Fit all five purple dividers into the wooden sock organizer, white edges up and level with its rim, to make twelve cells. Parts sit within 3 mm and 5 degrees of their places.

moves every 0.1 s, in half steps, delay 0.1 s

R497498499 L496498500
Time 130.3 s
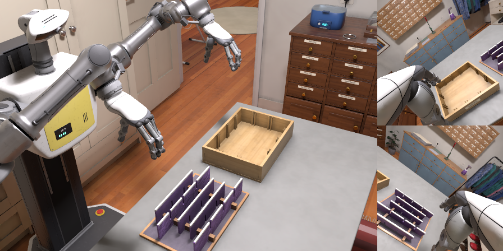C532 R466644453500600500584500446104t509490633i525612635m507613635r489613631e388620406 L526644575500600500416500554104t509510633i525388635m507387635r489387631e470626665

B499503495
B496512482
B492525466
B489535451
B487543440
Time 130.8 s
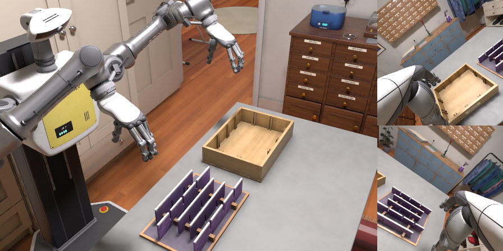C532 R456643453500600500577500436104t509490633i525612635m507613635r489613631e377620414 L531644567500600500423500564104t509510633i525388635m507387635r489387631e483626664

B486547435
B486546435
B487542440
B489536449
B492526463
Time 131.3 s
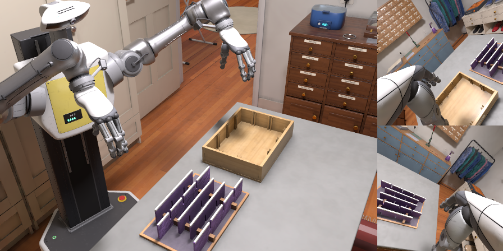C532 R442643458500600500563500422104t509490633i525612635m507613635r489613631e353620438 L538644555500600500437500578104t509510633i525388635m507387635r489387631e513625657

R495500498 B496514479
hold
hold
hold
hold
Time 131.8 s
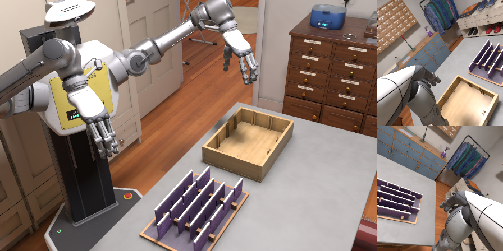C532 R439644458500600500560500420104t509490633i525612635m507613635r489613631e350620442 L538644551500600500440500580104t509510633i525388635m507387635r489387631e518625655

hold
hold
hold
hold
hold
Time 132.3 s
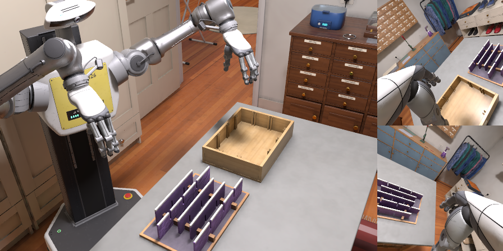C532 R439644459500600500560500420104t509490633i525612635m507613635r489613631e350620442 L538644551500600500440500580104t509510633i525388635m507387635r489387631e518625655

hold
hold
Le504504495
Le511516491
L496500500t500499500i500501500m500501500r500501500e513518490
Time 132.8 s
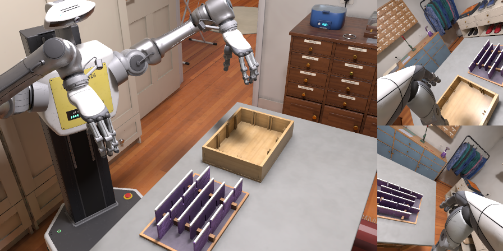C532 R439644459500600500560500420104t509490633i525612635m507613635r489613631e350620442 L539644551500600500440500580104t509510633i525388635m507387635r489387631e520628654

L493504488t501495501i500505501m500505500r500505500e508500486
L490510474t501492501i500508501m500508500r500508500e509488479
L487516457500498500500t502490500i500510500m500510500r500510500e533520449
L484520438499496498500t502490500i500510500m500511500r500511500
L481528421499494498500t502491500i500509500m500511500r500511500e560560398
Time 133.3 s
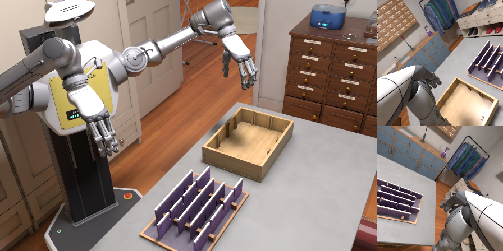C532 R439644459500600500560500420104t509490633i525612635m507613635r489613631e350620442 L536649540500600500439500579080t511497634i525401636m506401635r489400631e527633644

L479530413499492498500t502491500i500510500m500511500r500511500e550548392
L475530411499492498500t502490500i500510500m500511500r500511500
L474530412497490499500t502489500i500510500m500511500r500511500
L475532411497490499500t502490500i500510500m500511500r500511500
L477532410499490498500t502490500i500510500m500511500r500511500
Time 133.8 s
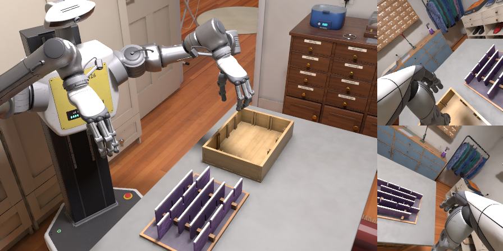C532 R439644459500600500560500420104t509490633i525612635m507613635r489613631e350620442 L531657517500600499432501574052t513483634i525415636m506416635r489416631e537645614

L477532410499490498500t501491500i500511499m500511500r500511500
L478532411499490498500t501491500i500511499m500511500r500511500
L478532411496490497500t501491500i500511500m500511500r500511500
L478532411496490497500t502491500i500509500m500505500r500505500
L480534410499490498500t501492500i500504500m500505500r500504500
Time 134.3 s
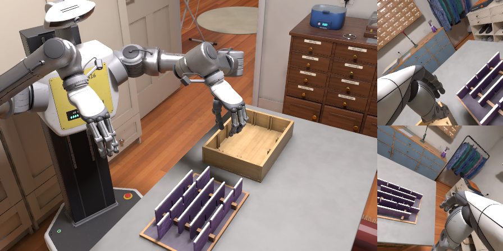C532 R439644459500600500560500420104t509490633i525612635m507613635r489613631e350620442 L525666492502600499425502567022t515470634i525432636m506432635r489432631e536653586

L480534410499490498500t500497500i500503500m500502500r500502500
L480534410497490499500t500497500
L479534413496488497500t500497499i500503499m500501499
L479536413496488497500t500500501i500501500m500501500
L482540414497490499500t500499500i500501500m500501500
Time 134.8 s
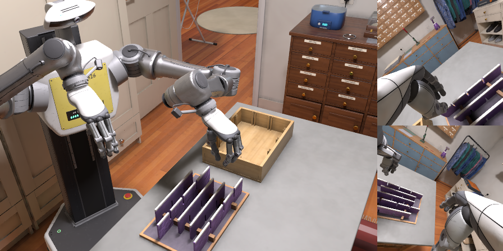C532 R439644459500600500560500420104t509490633i525612635m507613635r489613631e350620442 L520676467503600499419503558013t516464634i525436635m506435635r489434631e527657561

L485544419497492499500t500494498i500503499m500502499
L485548428497492499500t500499500i500499500m500499500e461516439
L487552441497494499500m500499500e466518452
L492552452497496499500
L496546472
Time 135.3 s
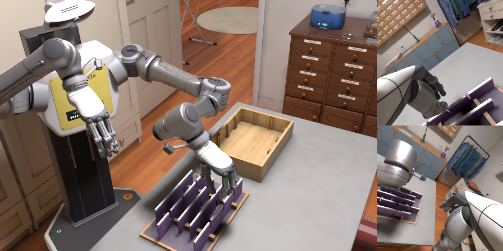C532 R439644459500600500560500420104t509490633i525612635m507613635r489613631e350620442 L515689448504600499415504553013t516464634i525435635m506435635r489434631e517662546

L501536493
L503522501
L502506503
hold
hold
